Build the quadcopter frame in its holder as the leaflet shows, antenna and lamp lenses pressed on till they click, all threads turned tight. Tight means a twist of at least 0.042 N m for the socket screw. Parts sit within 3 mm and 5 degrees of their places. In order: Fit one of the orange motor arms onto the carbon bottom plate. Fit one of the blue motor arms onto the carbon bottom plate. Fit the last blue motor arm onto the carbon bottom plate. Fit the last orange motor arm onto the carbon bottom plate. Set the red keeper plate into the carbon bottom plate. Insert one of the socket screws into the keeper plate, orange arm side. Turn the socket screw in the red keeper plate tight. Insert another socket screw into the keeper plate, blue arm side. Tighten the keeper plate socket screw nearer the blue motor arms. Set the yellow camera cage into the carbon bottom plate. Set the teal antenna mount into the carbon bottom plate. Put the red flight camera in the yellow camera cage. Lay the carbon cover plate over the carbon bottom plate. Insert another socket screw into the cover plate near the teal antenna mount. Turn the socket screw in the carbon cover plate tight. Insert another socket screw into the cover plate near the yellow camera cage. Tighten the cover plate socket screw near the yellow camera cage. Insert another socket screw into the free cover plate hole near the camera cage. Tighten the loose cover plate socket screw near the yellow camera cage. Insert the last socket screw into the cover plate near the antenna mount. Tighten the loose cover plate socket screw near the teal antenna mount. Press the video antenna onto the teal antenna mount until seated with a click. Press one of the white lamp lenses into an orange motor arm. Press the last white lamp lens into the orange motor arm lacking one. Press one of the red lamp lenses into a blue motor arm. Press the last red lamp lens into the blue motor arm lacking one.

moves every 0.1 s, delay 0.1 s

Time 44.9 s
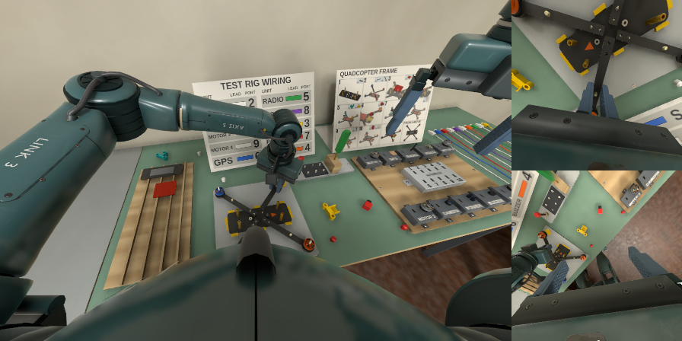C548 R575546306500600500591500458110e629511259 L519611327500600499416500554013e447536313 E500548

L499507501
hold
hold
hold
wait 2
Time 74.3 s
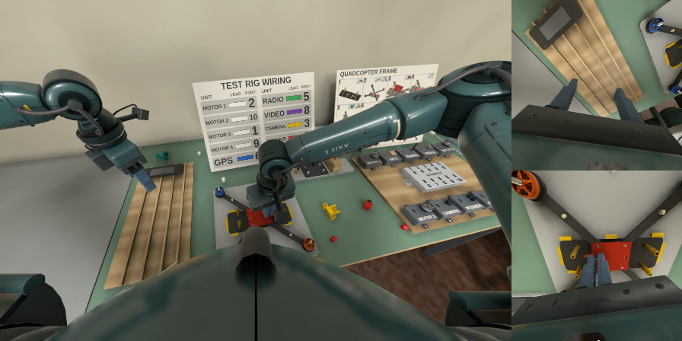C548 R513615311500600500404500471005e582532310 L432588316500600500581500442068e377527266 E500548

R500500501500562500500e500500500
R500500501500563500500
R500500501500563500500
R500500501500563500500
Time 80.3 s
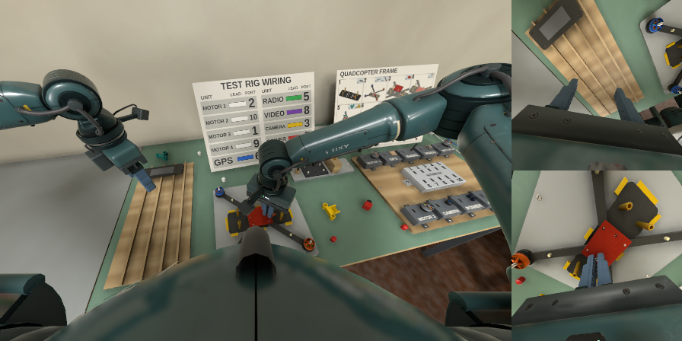C548 R512616311500600500417500556005e582532310 L432588316500600500581500442068e377527266 E500548

R500500501500560500500e500500500
R500500501500538500500
R500500500500515500500
hold
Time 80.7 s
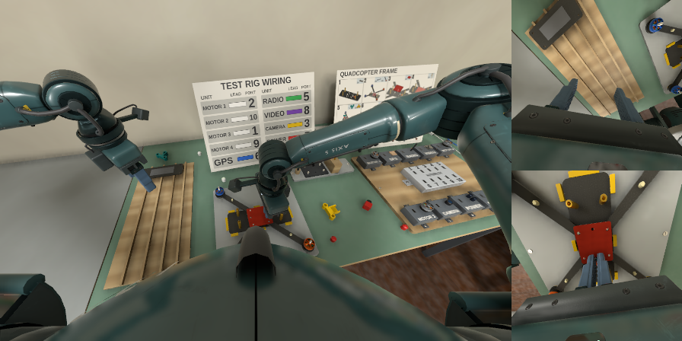C548 R512616311500600500471500596005e582532310 L432588316500600500581500442068e377527266 E500548

hold
R500500500500475500510
R500500500500450500507
R500500500500438500500
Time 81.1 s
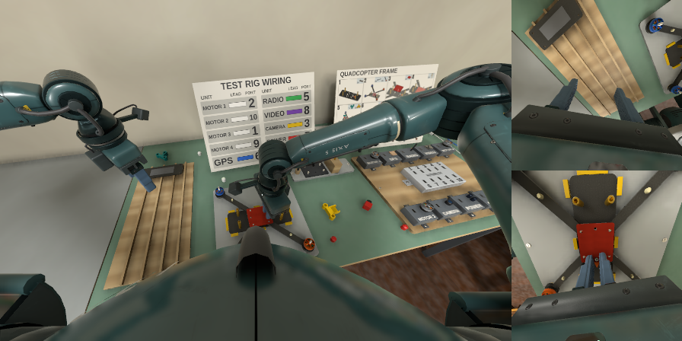C548 R512616311500600500451500587015e582532310 L432588316500600500581500442068e377527266 E500548

R500500500500437500500
R500500500500437500500e499495500
R500500500500437500500
R500500500501437500500
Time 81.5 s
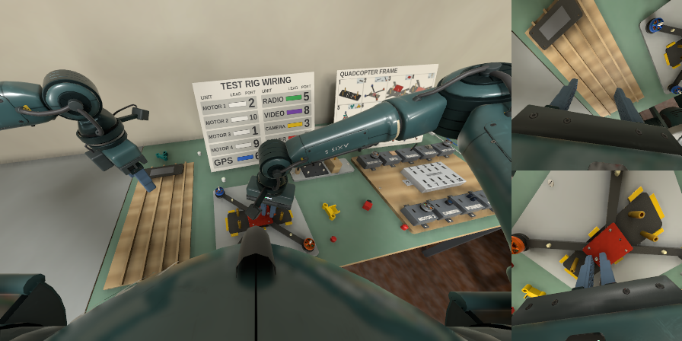C548 R512616311500600500401500517012e582532310 L432588316500600500581500442068e377527266 E500548

R500500500501437500500
R500500500500437500500
R500500500500438500500e499498500
R500500500500437500500
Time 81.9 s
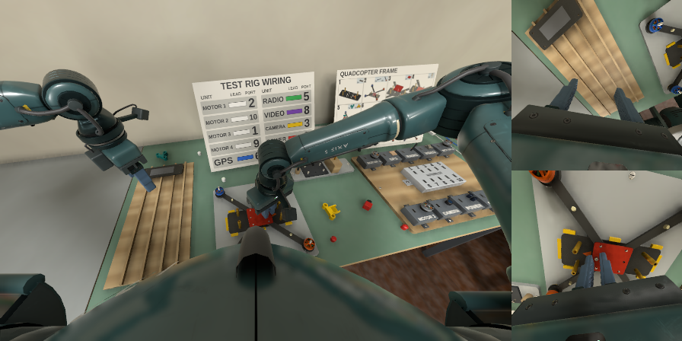C548 R512616311500600500425500434012e582532310 L432588316500600500581500442068e377527266 E500548

R500500500500437500500
R500500500500436500500
R500500500500437500500e500498500
R500500500500437500500
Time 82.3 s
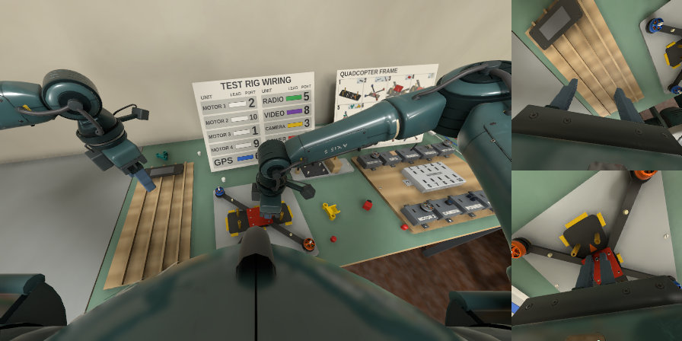C548 R512616311500600500506500400012e581532310 L432588316500600500581500442068e377527266 E500548

R500500500500437500500
R500500500500437500500
R500500500500437500500e500497500
R500500500500437500500
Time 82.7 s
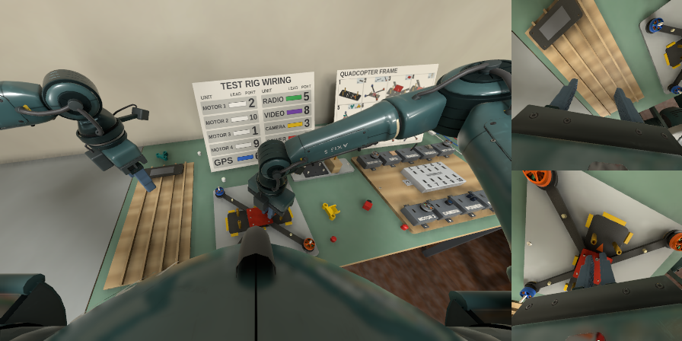C548 R512616311500600500581500441012e581531310 L432588316500600500581500442068e377527266 E500548

R500500500500436500500
R501500500500437500500
R501500500500437500500
R500500500500437500500e499497500
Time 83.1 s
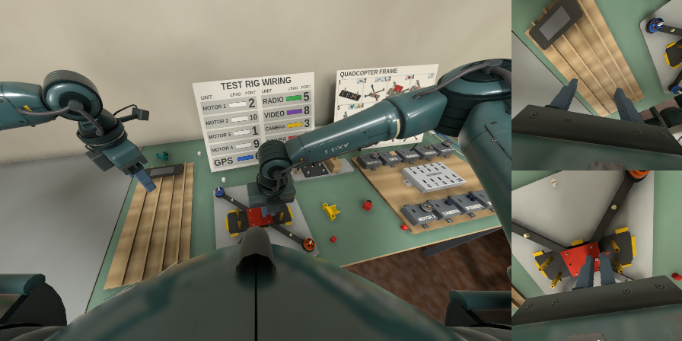C548 R513616311500600500596500528012e581531310 L432588316500600500581500442068e377527266 E500548

R500500500500438500500
R500500500500437500500
R500500500500445500488
R500500500500486500500
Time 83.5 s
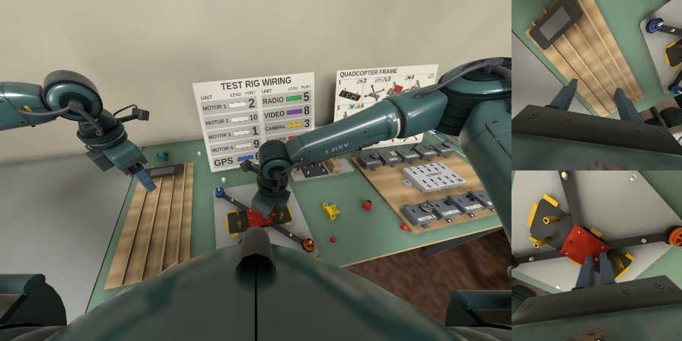C548 R513616311500600500540500592011e581531310 L432588316500600500581500442068e377527266 E500548

R500500500500532500500e499498500
R500500500500558500500
R500500500500563500500
R500500500500562500500
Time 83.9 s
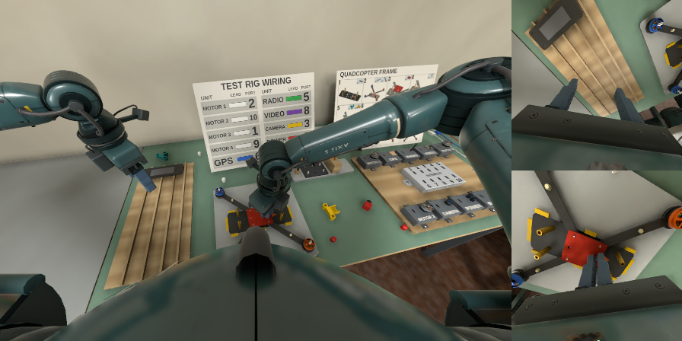C548 R513616311500600500575500567005e581531310 L432588316500600500581500442068e377527266 E500548

R500500500500562500500e499499500
R500500500499563500500
R500500500499563500500
R500500500500563500500e500500500
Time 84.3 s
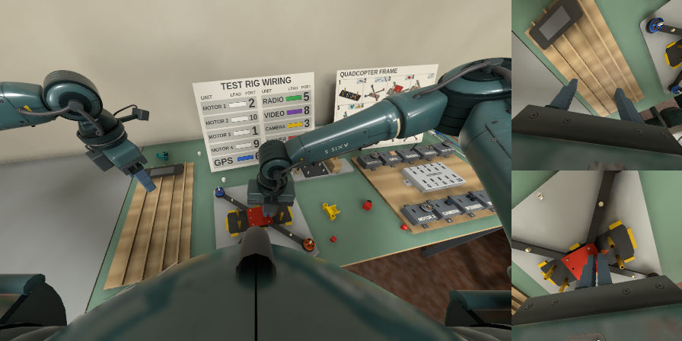C548 R513616311500600500599500484005e581531310 L432588316500600500581500442068e377527266 E500548

R500500500500563500500
R500500500500563500500
R500500500500563500500e499500500
R500500500500563500500
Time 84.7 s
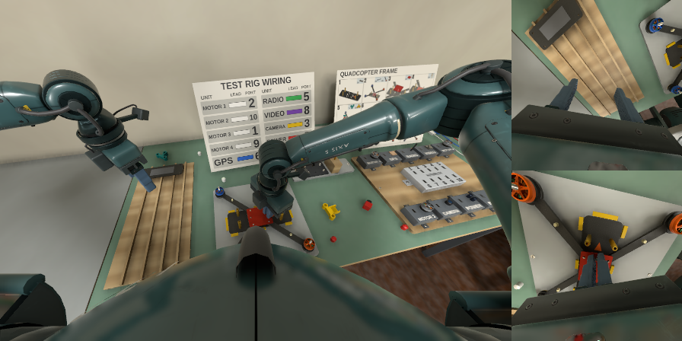C548 R513616311500600500549500413005e582531310 L432588316500600500581500442068e377527266 E500548

R500500500500563500500
R500500500500563500500e501499500
R500500500500563500500
R500500500499562500500
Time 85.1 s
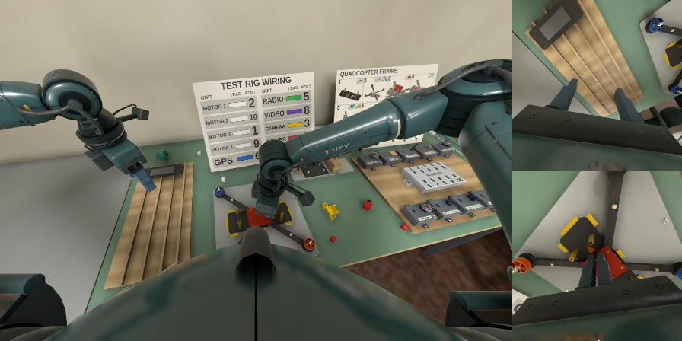C548 R513616311500600500463500407005e582531310 L432588316500600500581500442068e377527266 E500548

R500500500499563500500
R500500500500562500500e500500500
R500500500500563500500
R500500500500563500500
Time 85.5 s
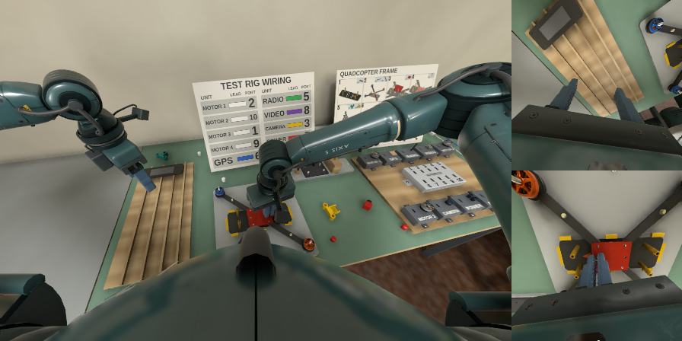C548 R513616311500600500404500470005e582532310 L432588316500600500581500442068e377527266 E500548

R500500500500564500500e500500500
R500500500499563500500
R500500500499563500500
R500500500500563500500e500500500
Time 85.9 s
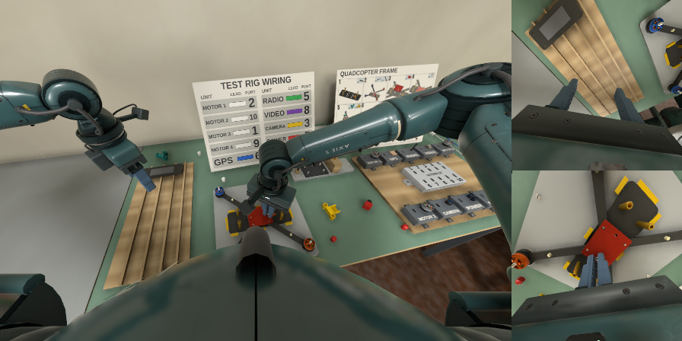C548 R513616311500600500418500557005e582532310 L432588316500600500581500442068e377527266 E500548

R500500500500559499500
R500500500500538500500
R500500500500515500500
hold
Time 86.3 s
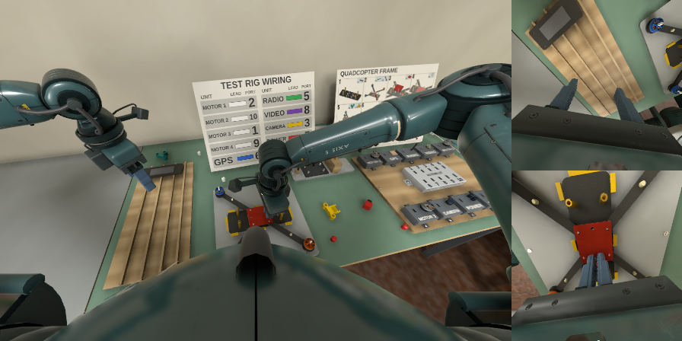C548 R513615311500600500471500596005e582532310 L432588316500600500581500442068e377527266 E500548

hold
R500500500500475500510
R500500500500450500507
R500500500500437500500e499497500
